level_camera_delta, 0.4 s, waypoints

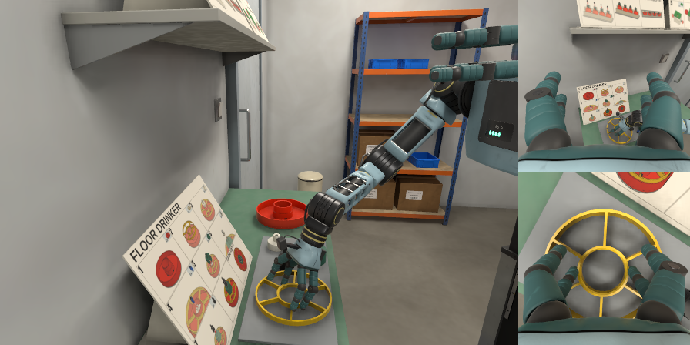R 67 523 664, -41 89 -18, -41 0 91, 101, tips 19 -58 131, 19 59 131, -19 44 132, -19 -47 132. L 238 -7 448, -89 7 45, 45 -1 89, 112, tips 19 66 131, 19 -66 131, -19 -66 131, -19 66 131. Base. Camera 560, 0 31 95, 100 1 0

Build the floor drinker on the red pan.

R500424499500500500501t500500500m500485500r500515500 L500500500500500500500 B500500500
